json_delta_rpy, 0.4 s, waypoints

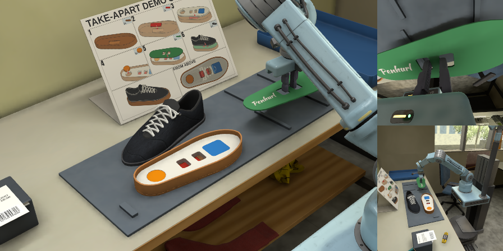R 531 -221 91, 0 0 -100, -10 -100 0, 17. Base. Camera -282 761 812, 66 -51 -56, -64 -77 -6

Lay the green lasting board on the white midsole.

{"arm": {"position": {"x": -1.4, "y": 161.2, "z": 12.1}, "rotation": {"roll": 0.1, "pitch": 0.0, "yaw": 0.0}, "grip": 0.00}, "base": {"forward": 0.0, "left": 0.1, "turn_left": 0.0}}
